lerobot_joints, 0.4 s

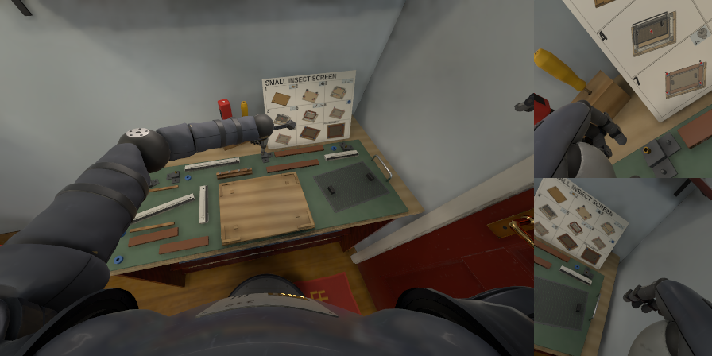R joints -34 83 88 119 96 -105 22, 339 -445 1279, 0 0 -100, 100 0 0, 96, tips 15 -12 123, 21 106 124, 4 106 125, -13 107 122, -28 104 102. L joints 76 10 -97 66 43 -68 83, 667 23 905, -1 0 -100, -97 -23 1, 24, tips 15 -20 124, 15 -74 125, 6 -44 74, -10 -40 66, -21 -39 59. Torso joints 755. Base. Head 0 55. Camera 123 0 1456, 57 0 -82, 0 -100 0
{"right_j1.pos": -34.2, "right_j2.pos": 82.7, "right_j3.pos": 87.6, "right_j4.pos": 118.9, "right_j5.pos": 95.8, "right_j6.pos": -105.2, "right_j7.pos": 22.3, "right_grip.pos": 100, "right_thumb_x.pos": 14.9, "right_thumb_y.pos": -12.0, "right_thumb_z.pos": 123.1, "right_index_x.pos": 21.1, "right_index_y.pos": 105.6, "right_index_z.pos": 124.2, "right_middle_x.pos": 3.9, "right_middle_y.pos": 106.3, "right_middle_z.pos": 125.3, "right_ring_x.pos": -12.6, "right_ring_y.pos": 106.7, "right_ring_z.pos": 121.6, "right_little_x.pos": -28.2, "right_little_y.pos": 104.4, "right_little_z.pos": 102.2, "left_j1.pos": 76.3, "left_j2.pos": 9.6, "left_j3.pos": -96.5, "left_j4.pos": 66.3, "left_j5.pos": 43.3, "left_j6.pos": -68.4, "left_j7.pos": 83.3, "left_grip.pos": 25, "left_thumb_x.pos": 14.7, "left_thumb_y.pos": -19.6, "left_thumb_z.pos": 124.4, "left_index_x.pos": 15.3, "left_index_y.pos": -73.8, "left_index_z.pos": 125.1, "left_middle_x.pos": 6.3, "left_middle_y.pos": -43.7, "left_middle_z.pos": 74.1, "left_ring_x.pos": -9.9, "left_ring_y.pos": -40.3, "left_ring_z.pos": 66.2, "left_little_x.pos": -21.3, "left_little_y.pos": -39.3, "left_little_z.pos": 59.5, "t1.pos": 755.2, "forward.pos": 0.0, "left.pos": 0.0, "turn_left.pos": 0.0, "pan.pos": -0.1, "tilt.pos": 55.0}

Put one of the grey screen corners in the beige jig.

{"right_j1.pos": -34.3, "right_j2.pos": 82.6, "right_j3.pos": 87.6, "right_j4.pos": 119.0, "right_j5.pos": 95.9, "right_j6.pos": -105.2, "right_j7.pos": 22.4, "right_grip.pos": 100, "right_thumb_x.pos": 14.9, "right_thumb_y.pos": -12.0, "right_thumb_z.pos": 123.1, "right_index_x.pos": 21.1, "right_index_y.pos": 105.6, "right_index_z.pos": 124.3, "right_middle_x.pos": 3.9, "right_middle_y.pos": 106.3, "right_middle_z.pos": 125.3, "right_ring_x.pos": -12.6, "right_ring_y.pos": 106.7, "right_ring_z.pos": 121.6, "right_little_x.pos": -28.2, "right_little_y.pos": 104.3, "right_little_z.pos": 102.2, "left_j1.pos": 73.8, "left_j2.pos": 2.1, "left_j3.pos": -96.6, "left_j4.pos": 53.3, "left_j5.pos": 43.1, "left_j6.pos": -65.2, "left_j7.pos": 82.1, "left_grip.pos": 25, "left_thumb_x.pos": 14.8, "left_thumb_y.pos": -20.2, "left_thumb_z.pos": 124.2, "left_index_x.pos": 15.2, "left_index_y.pos": -74.0, "left_index_z.pos": 125.1, "left_middle_x.pos": 6.2, "left_middle_y.pos": -43.8, "left_middle_z.pos": 73.5, "left_ring_x.pos": -10.0, "left_ring_y.pos": -40.3, "left_ring_z.pos": 65.3, "left_little_x.pos": -21.0, "left_little_y.pos": -39.4, "left_little_z.pos": 59.6, "t1.pos": 755.6, "forward.pos": 0.0, "left.pos": 0.0, "turn_left.pos": 0.0, "pan.pos": -0.1, "tilt.pos": 55.0}
